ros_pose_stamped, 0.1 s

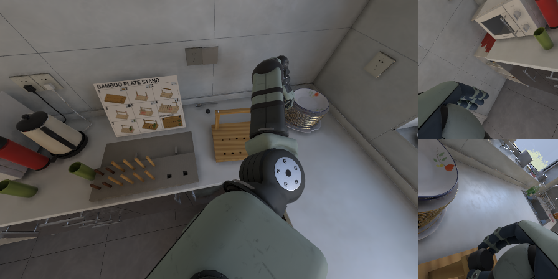R 187 -726 987, 0 0 -100, -99 17 0, 25, tips 13 20 105, 20 57 105, 5 58 105, -8 36 47. L 411 454 1155, 1 0 -100, -82 -58 -1, 81, tips 13 10 103, 18 -89 104, 3 -89 105, -11 -90 102. Base. Head -48 56. Camera 100 -55 1500, 37 -41 -83, -74 -67 0
right_pose: {position: {x: 0.1865, y: -0.7257, z: 0.9874}, orientation: {x: -0.645, y: 0.764, z: 0.000, w: 0.002}}
right_gripper: {position: 0.0253}
right_thumb: {thumb_x: 0.0126, thumb_y: 0.0197, thumb_z: 0.1045}
right_index: {index_x: 0.0203, index_y: 0.0575, index_z: 0.1053}
right_middle: {middle_x: 0.0051, middle_y: 0.0578, middle_z: 0.1053}
right_ring: {ring_x: -0.0082, ring_y: 0.0363, ring_z: 0.0466}
left_pose: {position: {x: 0.4105, y: 0.4545, z: 1.1551}, orientation: {x: -0.888, y: 0.459, z: -0.001, w: 0.003}}
left_gripper: {position: 0.0806}
left_thumb: {thumb_x: 0.0127, thumb_y: 0.0103, thumb_z: 0.1033}
left_index: {index_x: 0.0177, index_y: -0.0890, index_z: 0.1043}
left_middle: {middle_x: 0.0033, middle_y: -0.0895, middle_z: 0.1053}
left_ring: {ring_x: -0.0106, ring_y: -0.0901, ring_z: 0.1021}
base: {forward: 0.0000, left: 0.0000, turn_left: 0.000}
head: {pan: -0.837, tilt: 0.986}

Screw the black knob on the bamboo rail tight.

right_pose: {position: {x: 0.1864, y: -0.7259, z: 0.9870}, orientation: {x: -0.678, y: 0.735, z: 0.001, w: 0.002}}
right_gripper: {position: 0.0254}
right_thumb: {thumb_x: 0.0124, thumb_y: 0.0205, thumb_z: 0.1041}
right_index: {index_x: 0.0203, index_y: 0.0584, index_z: 0.1053}
right_middle: {middle_x: 0.0051, middle_y: 0.0578, middle_z: 0.1050}
right_ring: {ring_x: -0.0082, ring_y: 0.0363, ring_z: 0.0465}
left_pose: {position: {x: 0.4108, y: 0.4545, z: 1.1550}, orientation: {x: -0.888, y: 0.459, z: -0.001, w: 0.003}}
base: {forward: 0.0001, left: 0.0000, turn_left: 0.000}
head: {pan: -0.835, tilt: 0.986}
